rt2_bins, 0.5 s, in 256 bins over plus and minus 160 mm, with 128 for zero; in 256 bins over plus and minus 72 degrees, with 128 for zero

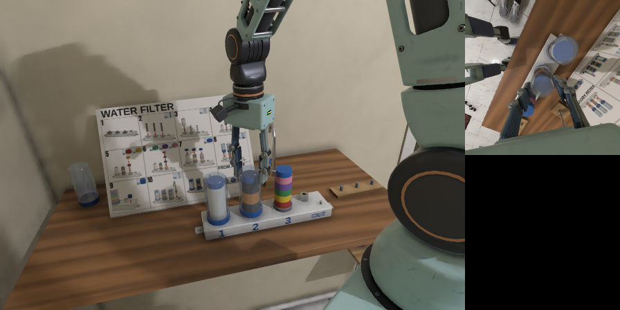R 416 -78 1013, 1 0 -100, 97 26 1, 54. Base. Camera 0 335 1367, 67 -58 -47, -68 -74 -5

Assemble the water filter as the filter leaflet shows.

0 128 128 128 128 128 90 172 128 128 128
